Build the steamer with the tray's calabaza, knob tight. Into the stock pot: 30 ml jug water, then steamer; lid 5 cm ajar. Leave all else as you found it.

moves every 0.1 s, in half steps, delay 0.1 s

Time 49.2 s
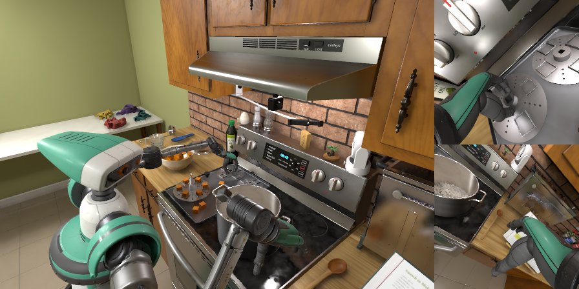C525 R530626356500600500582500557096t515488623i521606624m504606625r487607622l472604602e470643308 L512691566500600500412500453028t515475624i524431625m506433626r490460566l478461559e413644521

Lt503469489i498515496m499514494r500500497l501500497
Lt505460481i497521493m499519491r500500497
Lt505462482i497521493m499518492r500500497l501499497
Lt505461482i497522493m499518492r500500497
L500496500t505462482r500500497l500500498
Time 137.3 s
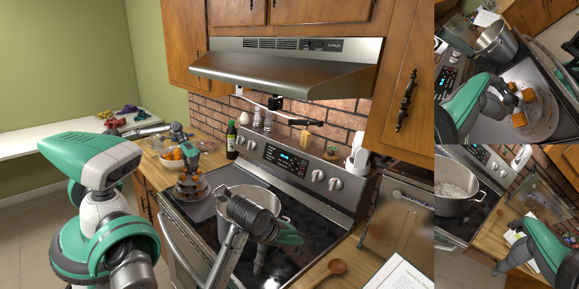C525 R530626356500600500582500557096t515488623i521606624m504606625r487607622l472604602e470643308 L460661520501600500448500585023t515472624i523434624m506434624r490457556l478458551e372625534

L502506499500618500500t502475491i499511497m500511496
L502506499500614500500e604490477
L502506499501604502500
L501506497501594502500t501476491e573474467
L500508496499588503500e560436453
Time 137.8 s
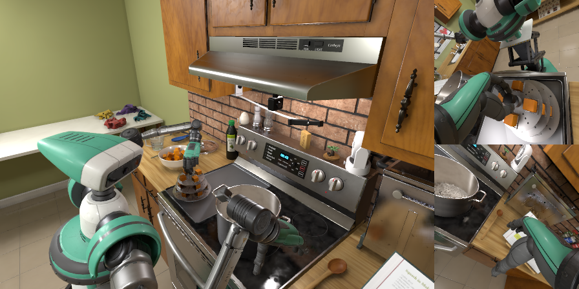C525 R530626356500600500582500557096t515488623i521606624m504606625r487607622l472604602e470643308 L460661520501600500541500591023t516472624i524434625m506434624r490457556l478458551e395622528

L501508497501582502500t500477492m500510496e552410439
L499506498501574502500e543414435
L497506499501550502500e528448455
L498506501501524502500
hold
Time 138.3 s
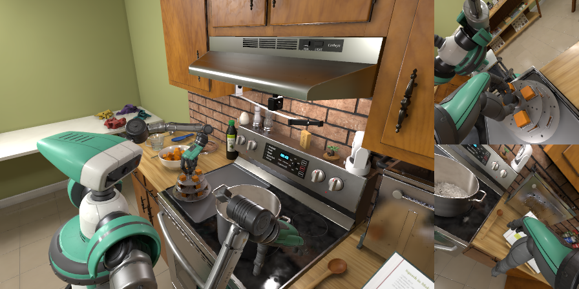C525 R530626356500600500582500557096t515488623i521606624m504606625r487607622l472604602e470643308 L460661520501600500585500553023t516472624i524434624m506435624r490457556l478458551e404606516

hold
hold
hold
L500502500t500485496i499506498m500506498
L500500500t500498500i500501500m500501500e502494495
Lt500501500i500499500m500499500
